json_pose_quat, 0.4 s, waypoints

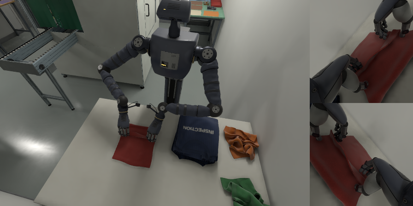R 523 -159 849, 14 2 -99, 87 47 13, 41, tips 15 19 125, 21 75 125, 4 75 125, -13 75 122, -28 77 109. L 496 17 849, 14 2 -99, -97 21 -13, 40, tips 15 -19 125, 21 -74 126, 4 -74 125, -12 -75 122, -28 -77 110. Base. Camera 955 220 1767, -61 -24 -75, -36 93 -1
{"right": {"position": [0.523, -0.159, 0.849], "rotation": [0.054, 0.513, 0.855, 0.043], "gripper": 0.041, "thumb": [0.015, 0.019, 0.125], "index": [0.021, 0.075, 0.125], "middle": [0.004, 0.075, 0.125], "ring": [-0.013, 0.075, 0.122], "little": [-0.028, 0.077, 0.109]}, "left": {"position": [0.496, 0.017, 0.849], "rotation": [0.059, -0.627, 0.776, -0.035], "gripper": 0.040, "thumb": [0.015, -0.019, 0.125], "index": [0.021, -0.074, 0.126], "middle": [0.004, -0.074, 0.125], "ring": [-0.012, -0.075, 0.122], "little": [-0.028, -0.077, 0.110]}, "base": [0.000, 0.000, 0.000]}

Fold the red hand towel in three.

{"right": {"position": [0.660, -0.146, 0.864], "rotation": [0.027, 0.544, 0.839, 0.021], "index": [0.020, 0.075, 0.125], "ring": [-0.013, 0.075, 0.121]}, "left": {"position": [0.632, 0.041, 0.864], "rotation": [0.028, -0.656, 0.754, -0.018], "thumb": [0.015, -0.018, 0.124]}}
